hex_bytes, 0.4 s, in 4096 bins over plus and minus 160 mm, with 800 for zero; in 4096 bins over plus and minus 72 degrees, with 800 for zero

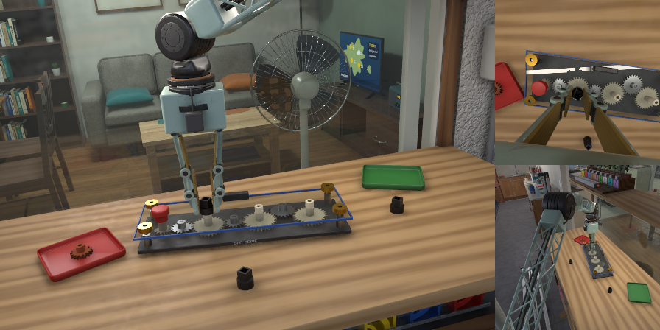R -118 415 877, 0 100 0, 100 0 7, 28. Base. Camera 495, -3 36 93, 100 7 0

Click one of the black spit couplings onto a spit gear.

8028008A6800800800FFA800800800
